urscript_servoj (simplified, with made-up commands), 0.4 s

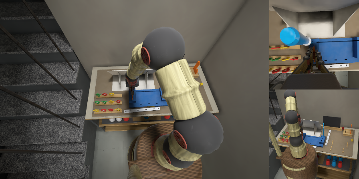R joints -18 11 42 103 -20 13 42, 519 136 177, 21 -1 -98, -8 -100 0, 5. Torso joints 322. Base. Camera 42 185 1035, 48 -7 -88, -14 -99 0
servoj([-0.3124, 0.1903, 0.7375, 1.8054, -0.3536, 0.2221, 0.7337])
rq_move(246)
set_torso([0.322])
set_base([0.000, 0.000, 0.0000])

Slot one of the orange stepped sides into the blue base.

servoj([-0.3124, 0.2023, 0.7620, 1.7860, -0.3805, 0.2054, 0.7613])
rq_move(255)
